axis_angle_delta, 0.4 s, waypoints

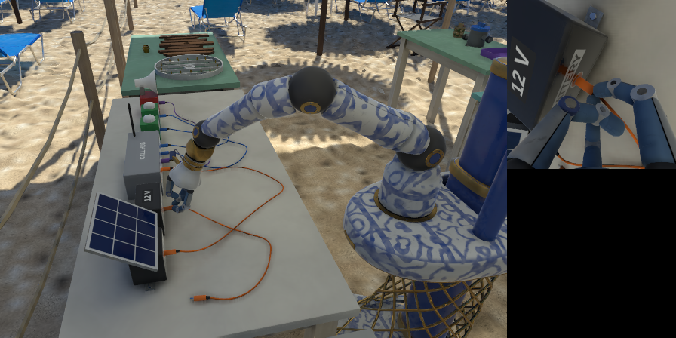R 667 -203 53, 45 -3 -89, -89 6 -45, 18, tips 0 28 102, 8 6 139, -9 8 140. Base. Camera 638 681 735, -20 -82 -54, -97 23 1

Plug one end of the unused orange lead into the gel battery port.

position: 1.5 0.1 0.0; rotation: -0.11 -0.98 0.14 0.5; gripper: 0.6; thumb: 0.0 0.0 0.0; index: -1.6 -1.0 -1.1; middle: 1.4 -1.1 -1.1
base: 0.0 0.0 0.0
